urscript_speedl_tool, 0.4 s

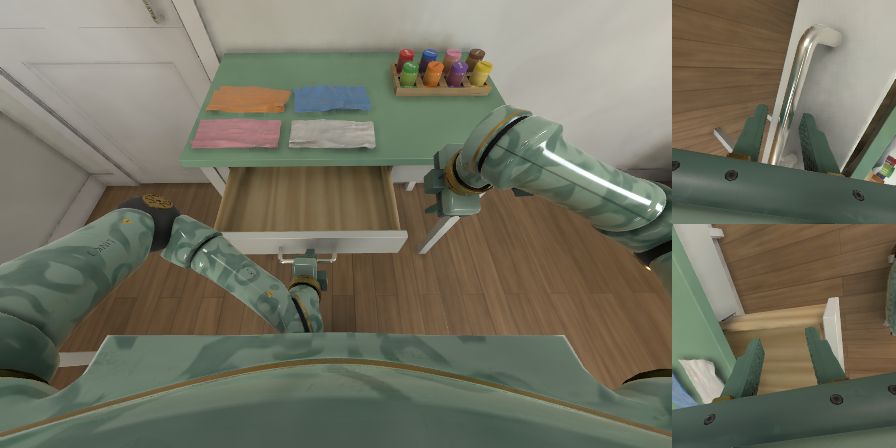R 196 381 266, 1 94 34, 0 34 -94, 44. L -65 552 188, -1 69 72, -1 -73 69, 34. Base. Head 0 62. Camera 1284, 0 88 47, 100 0 0

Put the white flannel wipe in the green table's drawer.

speedl(in_tool([-0.039, -0.013, 0.006, -0.13, -0.01, -0.02]), a=5) # right
rq_move(153) # right
speedl(in_tool([-0.001, 0.021, -0.053, 0.68, 0.01, 0.01]), a=5) # left
rq_move(177) # left
set_base([0.000, 0.000, 0.000])
set_head([0.00, 0.00])
